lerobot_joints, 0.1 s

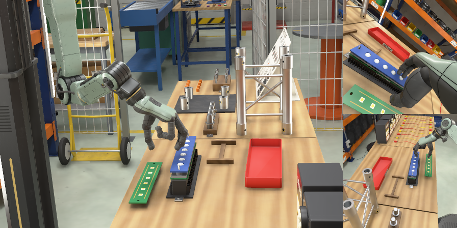R joints 51 -1 115 27 -86 -43, 433 -267 125, 2 -1 -100, 100 -6 2, 63, tips 19 15 148, 30 97 150, 8 97 150, -13 49 79. Torso joints 741. Camera 616 -1909 736, -9 95 -30, 100 8 -6
{"j1.pos": 51.0, "j2.pos": -1.1, "j3.pos": 115.1, "j4.pos": 27.1, "j5.pos": -86.2, "j6.pos": -42.7, "grip.pos": 55, "thumb_x.pos": 19.1, "thumb_y.pos": 15.0, "thumb_z.pos": 148.4, "index_x.pos": 30.2, "index_y.pos": 97.3, "index_z.pos": 149.5, "middle_x.pos": 8.4, "middle_y.pos": 96.9, "middle_z.pos": 149.5, "ring_x.pos": -13.4, "ring_y.pos": 48.5, "ring_z.pos": 79.4, "t1.pos": 740.8}

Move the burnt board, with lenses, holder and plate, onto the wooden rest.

{"j1.pos": 43.6, "j2.pos": 0.2, "j3.pos": 113.3, "j4.pos": 24.3, "j5.pos": -83.1, "j6.pos": -36.9, "grip.pos": 55, "thumb_x.pos": 19.2, "thumb_y.pos": 14.3, "thumb_z.pos": 148.4, "index_x.pos": 30.3, "index_y.pos": 98.0, "index_z.pos": 149.5, "middle_x.pos": 8.5, "middle_y.pos": 96.9, "middle_z.pos": 149.5, "ring_x.pos": -13.3, "ring_y.pos": 48.5, "ring_z.pos": 79.8, "t1.pos": 740.8}
